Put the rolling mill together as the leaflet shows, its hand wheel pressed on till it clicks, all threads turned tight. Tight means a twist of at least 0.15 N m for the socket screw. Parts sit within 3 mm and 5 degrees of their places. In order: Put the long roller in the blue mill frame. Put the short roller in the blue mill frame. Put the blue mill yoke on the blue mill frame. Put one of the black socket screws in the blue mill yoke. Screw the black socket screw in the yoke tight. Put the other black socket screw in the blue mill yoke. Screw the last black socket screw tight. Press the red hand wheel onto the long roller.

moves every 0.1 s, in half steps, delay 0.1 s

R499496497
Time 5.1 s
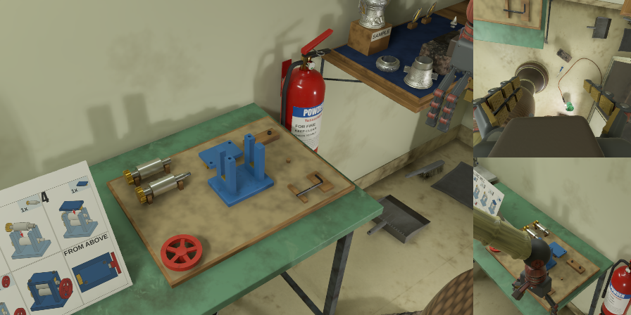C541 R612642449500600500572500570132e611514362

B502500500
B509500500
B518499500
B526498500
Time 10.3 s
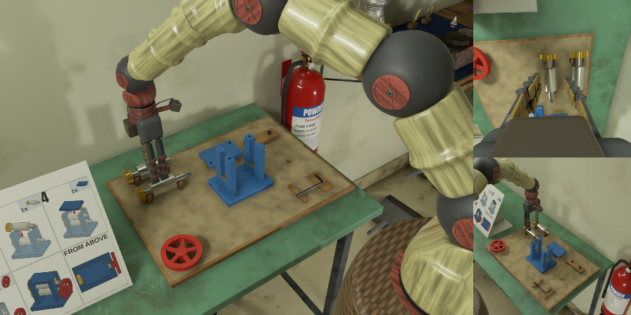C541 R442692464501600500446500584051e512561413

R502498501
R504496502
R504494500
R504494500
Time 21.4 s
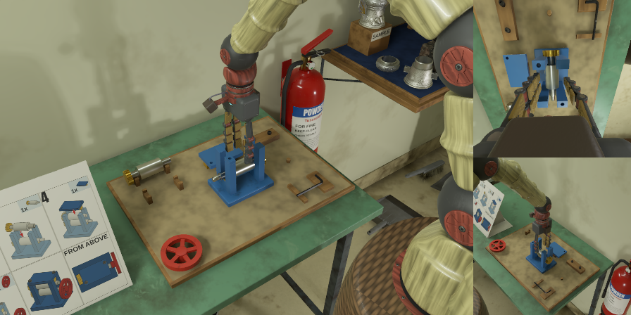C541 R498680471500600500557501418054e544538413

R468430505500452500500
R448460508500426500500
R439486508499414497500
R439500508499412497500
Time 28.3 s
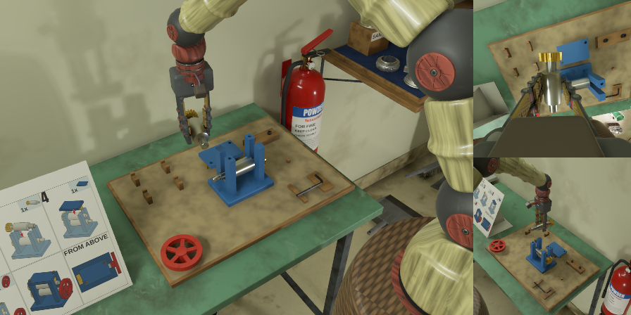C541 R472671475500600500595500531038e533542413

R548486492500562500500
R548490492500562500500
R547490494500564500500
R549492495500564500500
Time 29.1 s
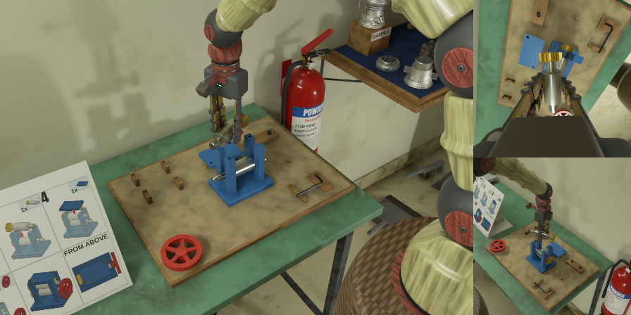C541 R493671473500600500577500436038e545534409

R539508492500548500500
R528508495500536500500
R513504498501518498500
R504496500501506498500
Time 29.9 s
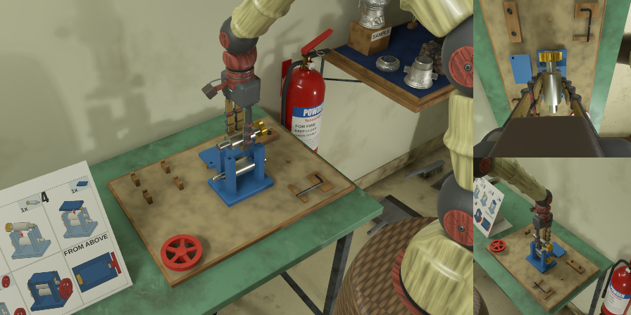C541 R498674472500600500556500417038e547534409

R501494498
R503498499
R503502499
R503504499
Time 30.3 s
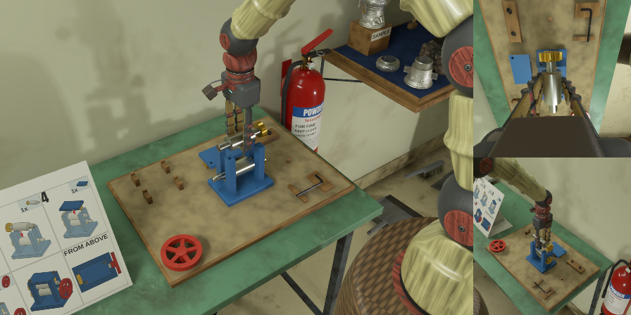C541 R499675472500600500556500417038e547534410

R503502499
R503502499
R501502498
R501502498
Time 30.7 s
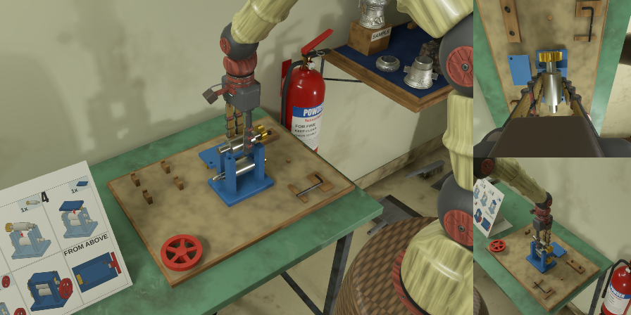C541 R499678472500600500556500417038e546536411

R503502499
R503502499
R503502499
R501502498
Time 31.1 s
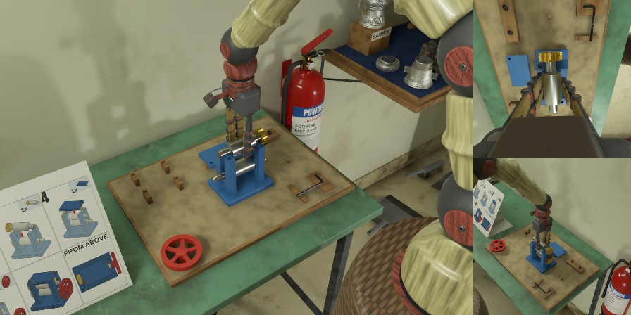C541 R499680472500600500556500417038e545537412

R501502498
hold
R503494499
hold
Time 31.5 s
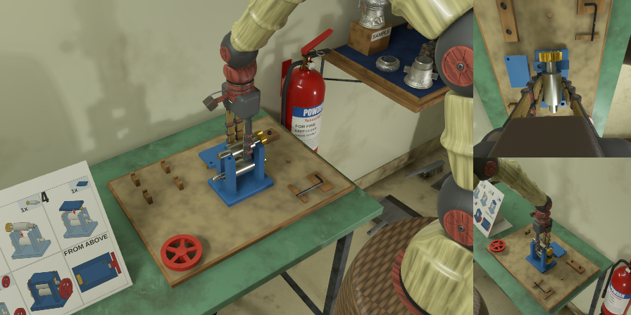C541 R498682472500600500556500417038e545538413

hold
R503510499
R503528499
R501530498
R501524498500500500516
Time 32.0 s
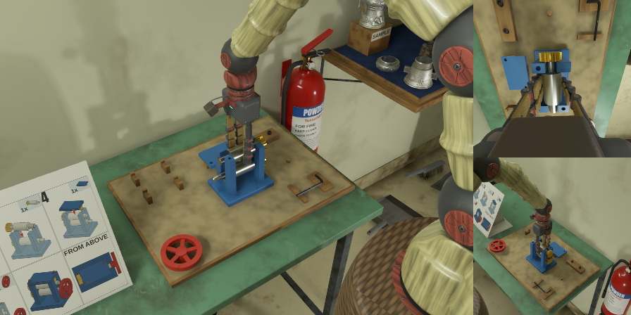C541 R499687472500600500556500417038e543540414

hold
R504498497
hold
hold
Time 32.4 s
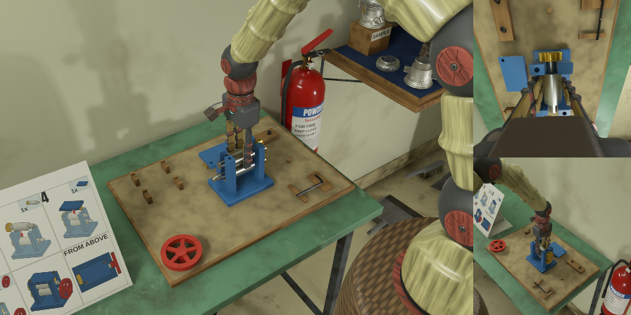C541 R498690472500600501556500417039e542542416

hold
hold
hold
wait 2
R503474499
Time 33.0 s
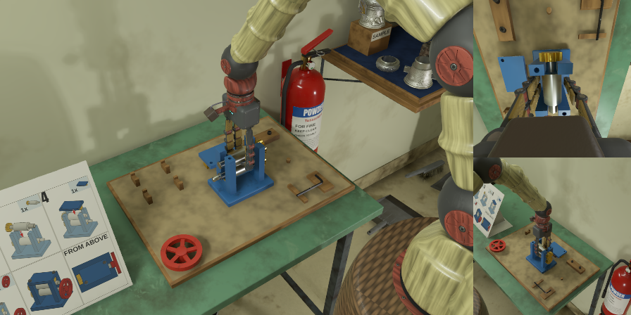C541 R499690472500600500556500417054e542542416

R503450499500500500530
R502424501
R499416502
R485420524
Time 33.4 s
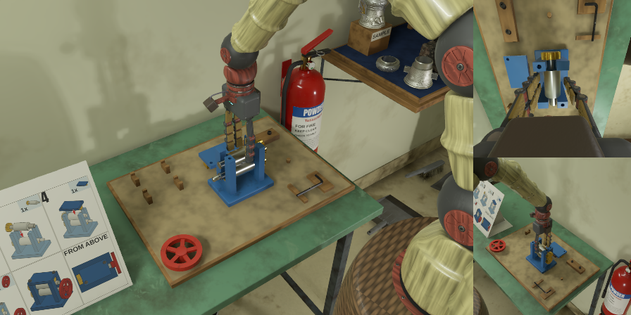C541 R499678472500600501556500417054e546535410

R470440547
R456478572
R449516584
R454558575
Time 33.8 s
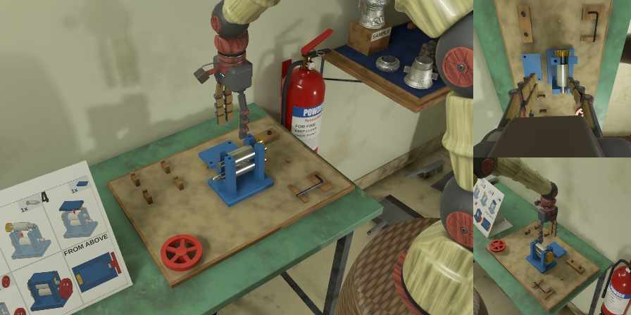C541 R491669483500600500556500417077e542541418

R465586556
R483600532
R491596516
R499578506
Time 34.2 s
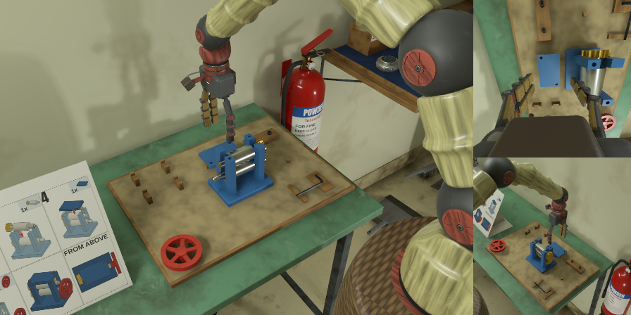C541 R484685494501600499556499417084e535553427

R501554503
R502524501
hold
R502496496
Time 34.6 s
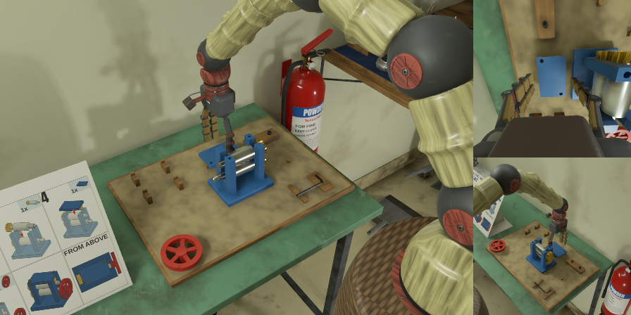C541 R483698495501600500556500417084e533561430

hold
hold
hold
R502508501
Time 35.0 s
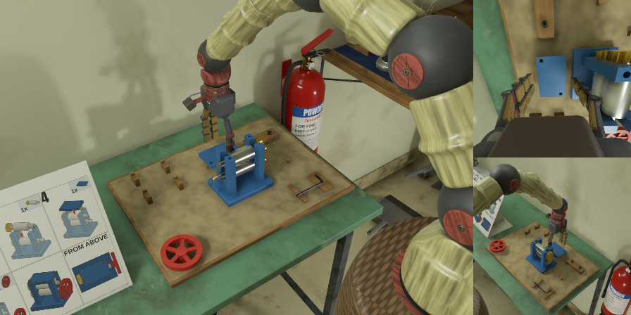C541 R483698495500600500556500417084e533560430

R504516502
R503524499499500502500
R503524499
R504524497
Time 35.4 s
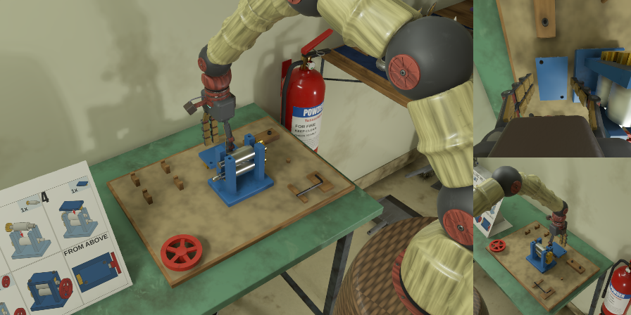C541 R483703495500600500556500417084e532564432

R502518496
R501508498
hold
hold
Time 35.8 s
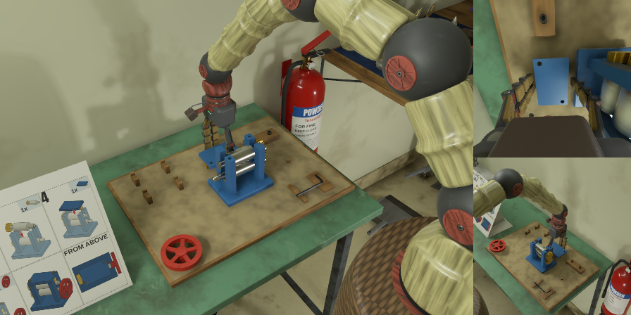C541 R483706495500600500556500417084e531566433

R501496498500500500460
R501496498500500500460
R501496498500500500460
hold
R503496499500500500460
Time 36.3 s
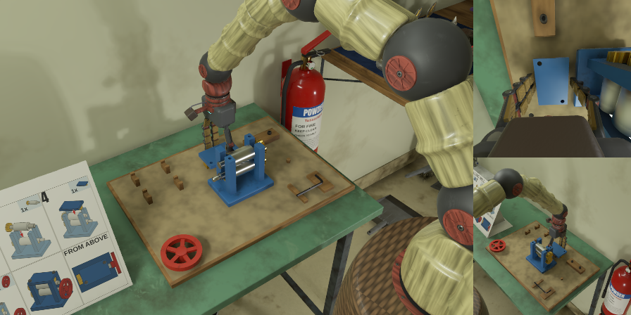C541 R483706495500600500556500417078e531566433

R503496499500500500460
R503498499500500500460
R503498499500500500490
R503498499500500500490
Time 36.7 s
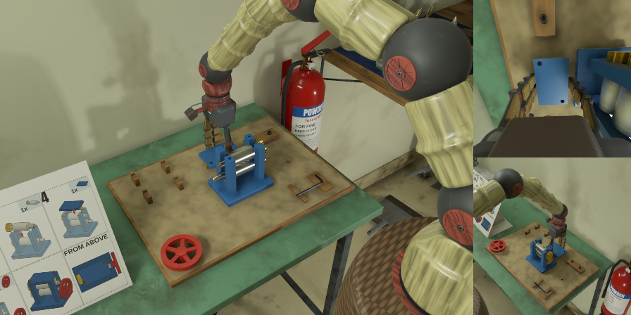C541 R483706495500600500556500417068e531566433

R503498499500500500490
hold
hold
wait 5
R503474499
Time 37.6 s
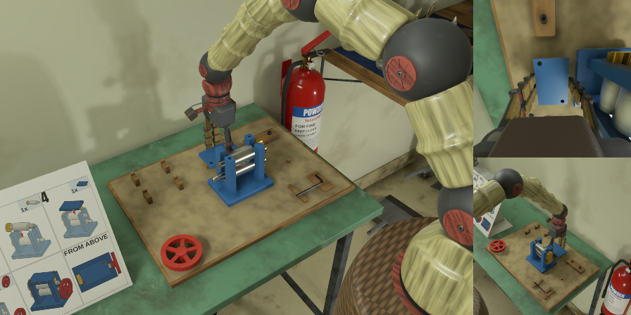C541 R483706495500600500556500417068e531566433

R502446496
R502410496
R508386490
R513378480
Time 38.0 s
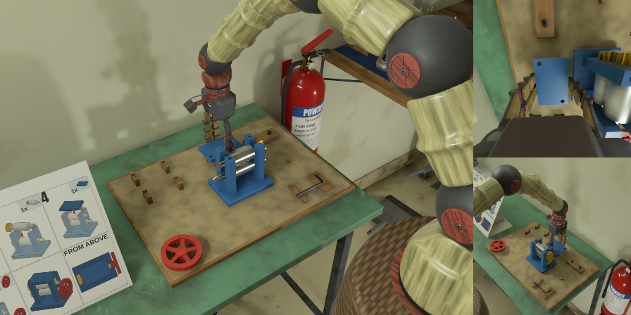C541 R484698495500600500556500417068e533560430

R520384468
R529400452
R536416438
R544444424
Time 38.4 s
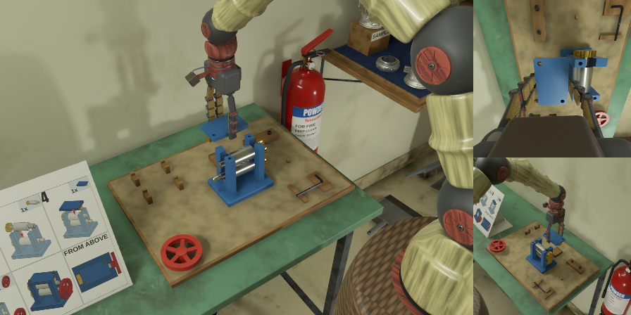C541 R488675488500600500556500417068e541543420

R548472421
R538500439
R522514464
R508514486
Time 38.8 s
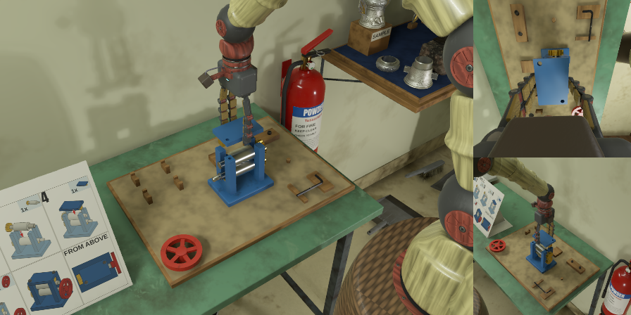C541 R497669473499600500556501417068e548533409

R502502496
hold
hold
hold
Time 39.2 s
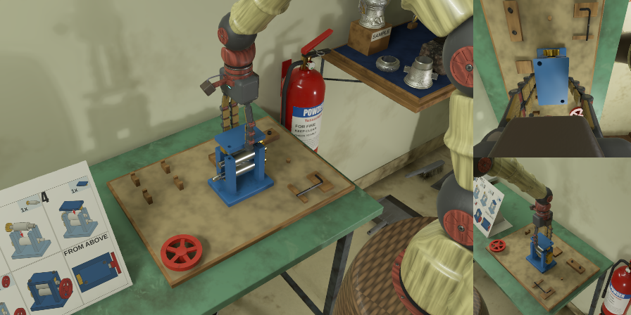C541 R498672471500600499556499417068e547533409

Re489502512
hold
hold
R503496499
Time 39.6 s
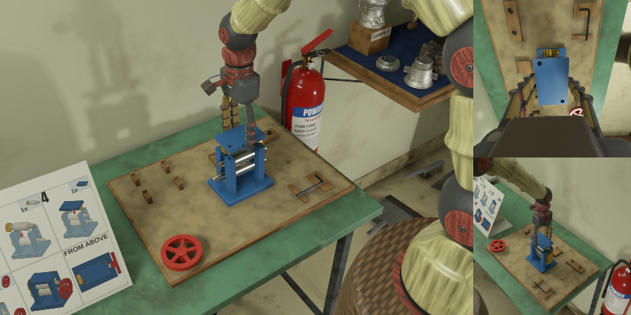C541 R498672471500600500556500417068e547533409

R501500498
R501504498
R500506500
R500504500
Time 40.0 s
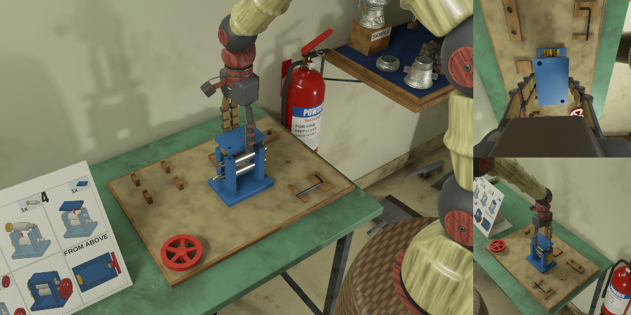C541 R498673471500600500556500417068e547534409

R501502498
R503502499
R503504499
R503504499
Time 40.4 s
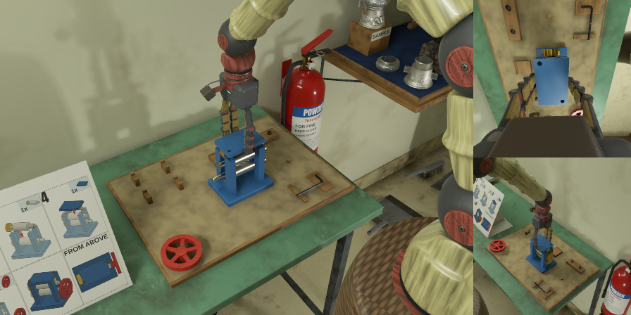C541 R497676471500600500556500417068e546535410

R503504499
R503504499
R501504498
R501500498
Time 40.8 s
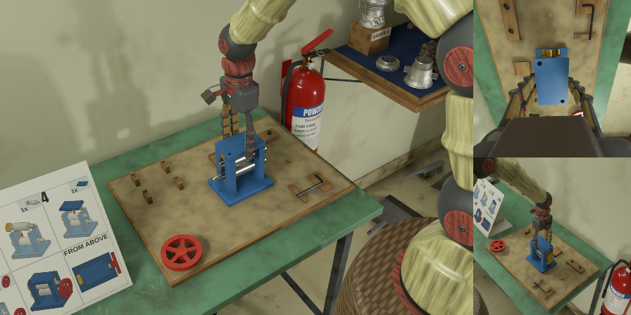C541 R497678471500600500556500417068e545536411

R503492499
hold
hold
hold
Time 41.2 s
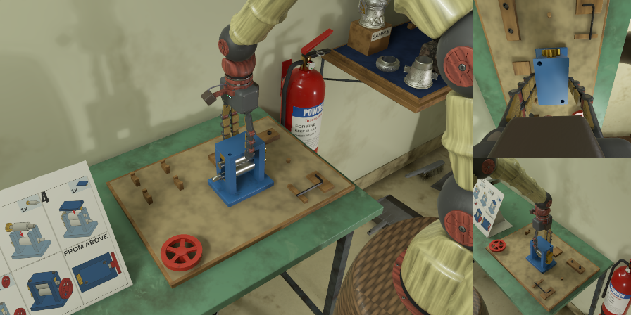C541 R497678471500600500556500417068e545536412

hold
hold
R501496498500500500516
hold
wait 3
